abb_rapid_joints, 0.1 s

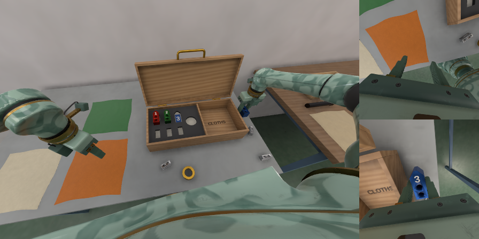R joints 78 65 -99 76 110 -77 39, 464 -484 69, 0 0 -100, -8 -100 0, 32. L joints 112 57 -119 134 -118 88 -167, 338 230 202, 0 0 -100, -58 -81 0, 60. Torso joints 388. Base. Head -14 54. Camera 120 -18 594, 56 -14 -81, -25 -97 0
T_ROB_R: MoveAbsJ [78.2,64.7,-98.6,76.4,110.1,-77.2,39.0], vmax, fine, tool0;
T_ROB_R: g_MoveTo 31.6;
T_ROB_L: MoveAbsJ [112.4,56.9,-118.5,133.7,-117.9,87.6,-166.6], vmax, fine, tool0;
T_ROB_L: g_MoveTo 59.9;
Set_torso [387.6];
Set_base [0.0,0.0,0.0];
Set_head [-14.4,54.4];

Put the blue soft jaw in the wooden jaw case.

T_ROB_R: MoveAbsJ [82.1,67.1,-97.8,81.1,111.7,-83.2,43.3], vmax, fine, tool0;
T_ROB_R: g_MoveTo 0.0;
T_ROB_L: MoveAbsJ [112.4,56.9,-118.5,133.7,-117.9,87.5,-166.6], vmax, fine, tool0;
Set_base [0.2,0.0,0.0];
